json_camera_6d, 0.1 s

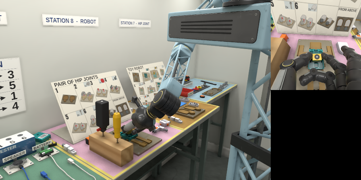R -30 180 1039, -54 48 70, 68 -24 69, 26, tips 0 -22 175, 30 90 178, 0 27 181, -30 -25 119. Camera 510, 1 -96 -27
{"arm": {"position": [-0.030, 0.180, 1.039], "rotation": [-0.493, -0.847, 0.198, 0.685, -0.238, 0.689], "gripper": 0.026, "thumb": [0.000, -0.022, 0.175], "index": [0.030, 0.090, 0.178], "middle": [0.000, 0.027, 0.181], "ring": [-0.030, -0.025, 0.119]}}

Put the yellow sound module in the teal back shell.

{"arm": {"position": [-0.031, 0.183, 1.039], "rotation": [-0.495, -0.847, 0.195, 0.691, -0.248, 0.680], "gripper": 0.011, "thumb": [0.000, -0.020, 0.175], "index": [0.030, 0.090, 0.178], "middle": [0.000, 0.021, 0.180], "ring": [-0.030, -0.025, 0.119]}}
